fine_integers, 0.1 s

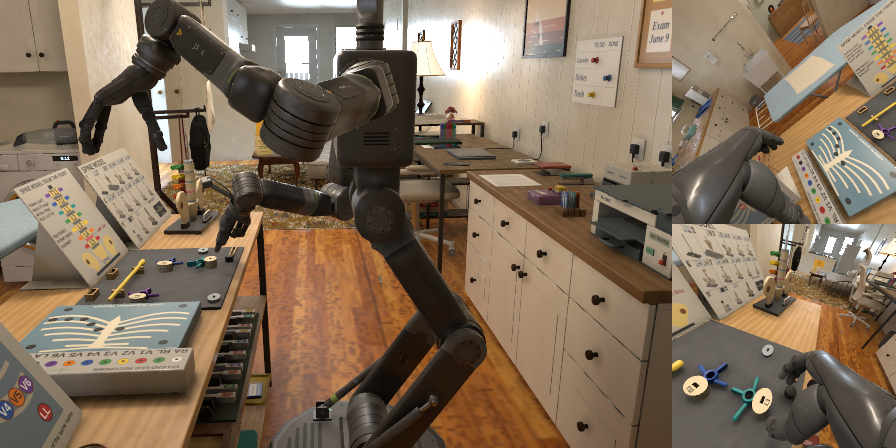R 362 -132 835, 42 1 -91, 1 -100 0, 54, tips 15 12 124, 24 82 125, 7 81 125, -10 40 66, -22 39 60. L 418 349 1171, -1 3 -100, -100 0 1, 96, tips 15 12 123, 21 -106 124, 4 -106 125, -13 -107 122, -28 -104 102. Base. Camera 84 1336 1297, -3 -96 -27, -100 3 -2
36167,-13157,83531,-30662,-207,-6729,5424,1507,1222,12423,2371,8153,12517,653,8138,12530,-980,4006,6613,-2164,3882,5976,41850,34917,117089,-22129,22089,514,9600,1507,1202,12308,2108,-10568,12423,400,-10622,12529,-1252,-10688,12155,-2813,-10439,10221,0,0,0

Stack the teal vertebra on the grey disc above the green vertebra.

37104,-13171,82584,-30669,-132,-6734,5427,1519,1197,12425,2361,8163,12527,654,8157,12527,-987,4060,6633,-2148,3888,5976,41852,34914,117095,-22122,22078,534,9600,1507,1197,12309,2108,-10567,12423,400,-10621,12529,-1252,-10688,12155,-2813,-10439,10221,0,-1,-2
